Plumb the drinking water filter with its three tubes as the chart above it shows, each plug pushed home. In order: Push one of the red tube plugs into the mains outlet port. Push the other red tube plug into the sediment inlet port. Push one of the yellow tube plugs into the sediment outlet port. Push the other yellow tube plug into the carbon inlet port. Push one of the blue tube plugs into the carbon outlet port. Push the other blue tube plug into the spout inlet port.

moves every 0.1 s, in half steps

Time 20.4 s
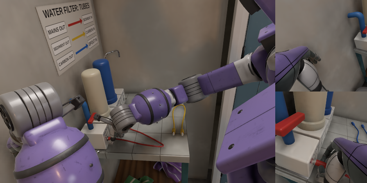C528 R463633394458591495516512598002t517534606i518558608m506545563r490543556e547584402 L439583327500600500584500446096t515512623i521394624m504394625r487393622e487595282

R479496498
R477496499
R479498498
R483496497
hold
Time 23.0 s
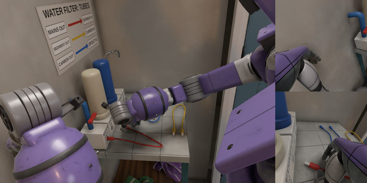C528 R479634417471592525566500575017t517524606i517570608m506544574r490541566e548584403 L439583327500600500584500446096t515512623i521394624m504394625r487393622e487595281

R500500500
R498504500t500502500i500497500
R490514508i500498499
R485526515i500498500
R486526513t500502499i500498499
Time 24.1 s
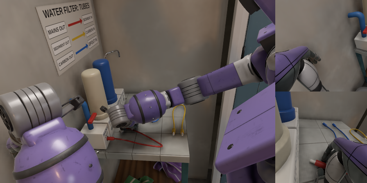C528 R476640420471592525566500575013t517527606i518566607m506544574r490540566e546585400 L439583327500600500584500446096t515512623i521394624m504394625r487393622e487595281

hold
Ri500496500
Ri500496500
Rt500501500i500496500
Rt500502500i500495500
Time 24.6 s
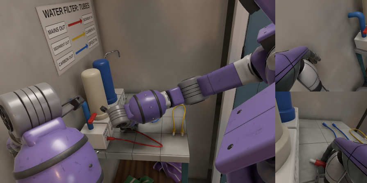C528 R476640420471592525566500575005t517532606i518560608m506544574r490540566e546585400 L439583327500600500584500446096t515512623i521394624m504394625r487393622e487595281

Ri500500501
Rt501502499i501498499m500500499r500500499
Rt501505497i501494496m500500497r500500497
Rt501507496i501491495
R502494500500498500500m500500497r500500497
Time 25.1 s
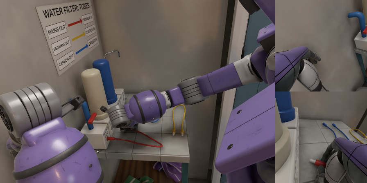C528 R476639420471592525565500576002t518534606i518558607m506544571r490541563e546585400 L439584327500600500584500446096t515512623i521394624m504394625r487393622e487595281

R503484497500494502500t501509496i502492496m500500497r500500497
R507474494498488502500m500500497
R512468489497478503500m500500497r500500497
R513470483495470503500m500500497
R511480477495468503500m500500497r500501497e538494537
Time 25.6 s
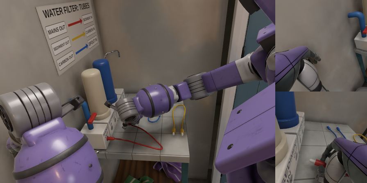C528 R479632416464592517550504586002t518534606i519558607m506544566r490541559e553585407 L439583327500600500584500446096t515512623i521394624m504394625r487393622e487595281

R507490474495470503500e531494530
R501496475493468504500m500500497r500501498
R493502477493468504500
R486506483495468503500
R479510488495472503500i500492497m500501499r500501499
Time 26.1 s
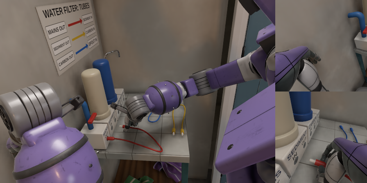C528 R477632410459591500523510597002t518534606i519558607m506544563r490542557e560584413 L439583327500600500584500446096t515512623i521394624m504394625r487393622e487595281

R474510495495480503500
R476506501496488501500
R478500503
R482500502
R486500501
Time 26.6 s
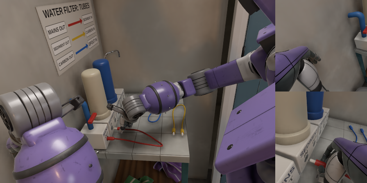C528 R471634410458591495515512598002t518534606i518558608m506545562r490543556e558583412 L439583327500600500584500446096t515512623i521394624m504394625r487393622e487595281

R492500502
hold
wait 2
R496498501
R494496501
R492496502
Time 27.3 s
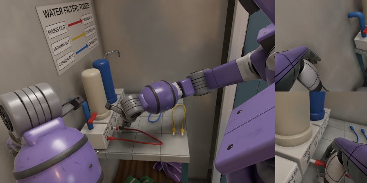C528 R469633410458591495515512598002t518534606i518558608m506545562r490543556e557583412 L439583327500600500584500446096t515512623i521394624m504394625r487393622e487595281

R492498502
R494500501
R494500501
R494498501
R494498501
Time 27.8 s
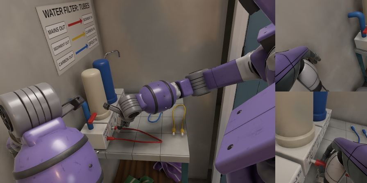C528 R468633410458591495515512598002t517534606i518558608m506545562r490543556e555583411 L439583327500600500584500446096t515512623i521394624m504394625r487393622e487595281

R492498502
R492498502e494492499
Re494492501
R494500501
hold
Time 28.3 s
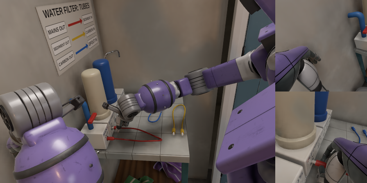C528 R467633411458591495516512598002t517534606i518558608m506545562r490543556e555582411 L439584327500600500584500446096t515512623i521394624m504394625r487393622e487595281

hold
hold
hold
hold
hold
hold
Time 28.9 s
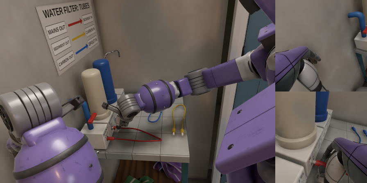C528 R467633411458591495516512598002t517534606i518559608m506545562r490543556e554582411 L439583327500600500584500446096t515512623i521394624m504394625r487393622e487595281

R500498498t502510495i502490494
R499498496t503516492i503485491m500500501
R495498497t503516491
R491498498t502517491i503484491
R487498497i503483490
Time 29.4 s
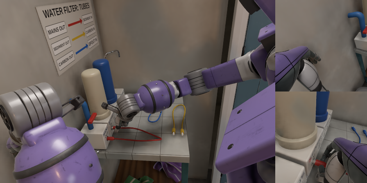C528 R466632410458591495516512598001t517535606i519559608m506545563r490543556e554582410 L439583327500600500584500446096t515512623i521394624m504394625r487393622e487595281

R483498497m500500499
R481498498
R479498498
R479498498
R479498498
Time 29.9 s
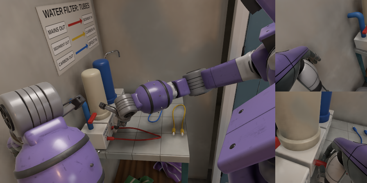C528 R464632411458591495516512598001t516536605i518559607m506545562r490543556e552581409 L439583327500600500584500446096t515512623i521394624m504394625r487393622e487595281

hold
hold
R497498497
R507500496
R507502496500498500500
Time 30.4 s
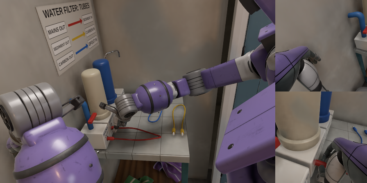C528 R465632410458591495516512598001t517535606i518559608m506545562r490543556e553582410 L439583327500600500584500446096t515512623i521394624m504394625r487393622e487595281

hold
hold
R502500498t501512493i503487492
R500496498t500504498i501495498
R509478496t500499500i500501500
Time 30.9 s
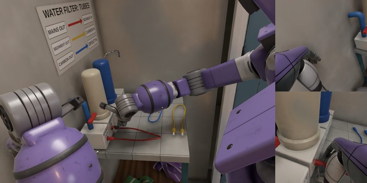C528 R465632410458591495515512598002t517535606i518559608m506545562r490543556e553582410 L439584327500600500584500446096t515512623i521394624m504394625r487393622e487595281

R522456495t500499500
R540440494t500498500i500501499e525480531
R552438493t500494500i499505499m500499503r500499503e532480536
R556446492t500492500i499508500m500499506r500498506e533486532
R552460493m500500507r500498506e530490524
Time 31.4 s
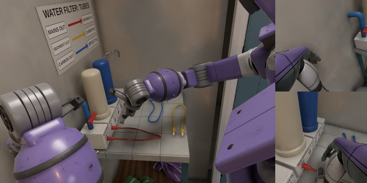C528 R477617408458590495515512598012t517528606i517566608m506544567r490541560e560578417 L439584327500600500584500446096t515512623i521394624m504394625r487393622e487595281

R532476495m500500506r500499505
Rm500500505r500500504
Rm500500504r500500503
hold
hold
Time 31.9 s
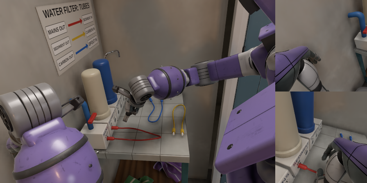C528 R479615408458591495515512598014t517526606i517568608m506544574r490540565e562577419 L439584327500600500584500446096t515512623i521394624m504394625r487393622e487595281

Re505528485
Re507554468
Re507564458
R500500500e506562450
Re502560444
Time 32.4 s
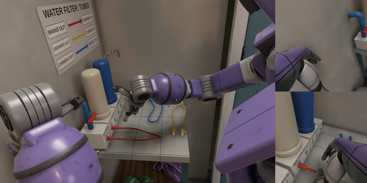C528 R479615408458591495515513598015t517526606i517568608m506544574r490540566e563589410 L439583327500600500584500446096t515512623i521394624m504394625r487393622e487595281

Re500554443
Re499552437
Re496546433
Re495538438
hold
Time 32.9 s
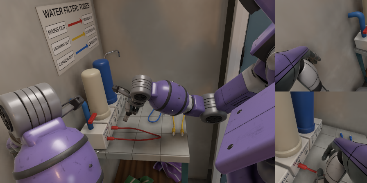C528 R479615408458591494515513598015t517526606i517568608m506544574r490540566e563602394 L439583327500600500584500446096t515512623i521394624m504394625r487393622e487595281

R500500500
hold
hold
R502502500500498500500t500499501
R521506502502484500500t500498501i500501500
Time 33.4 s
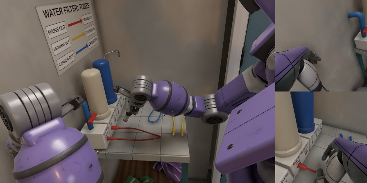C528 R480615408458591494513512598015t517526606i517568608m506544574r490540566e563603393 L439584327500600500584500446096t515512623i521394624m504394625r487393622e487595281

R539510502502470500500
R551514501502464500500
R556514502502464500500
R555514501502464500500
R558514502502462500500
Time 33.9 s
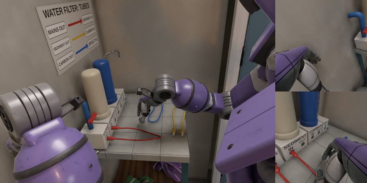C528 R495619408463591483480510597017t517524607i517569608m506544574r490540566e583605400 L439584327500600500584500446096t515512623i521394624m504394625r487393622e487595281

R560514502502462502500
R558512502502464502500
R560512502502464500500
R560512502502464500500
R558514502502464502500e593450531
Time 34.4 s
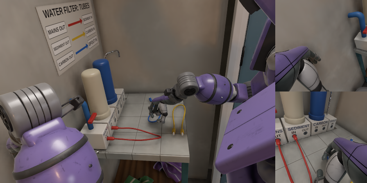C528 R511622408470592474448507585017t517524607i517569608m506544574r490540566e609599408 L439584327500600500584500446096t515512623i521394624m504394625r487393622e487595281

R558514502500464502500
R557514500500464502500
R555514501502464502500
R553514501502462502500
R549514502500462502500
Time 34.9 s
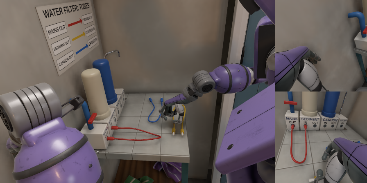C528 R527626408479592467421504562017t517524607i517569608m506544574r490540566e630581415 L439583327500600500584500446096t515512623i521394624m504394625r487393622e487595281

R543514501500464502500
R541514500500464502500
R539514500500464502500
R533514501500464502500
R527514502500464502500
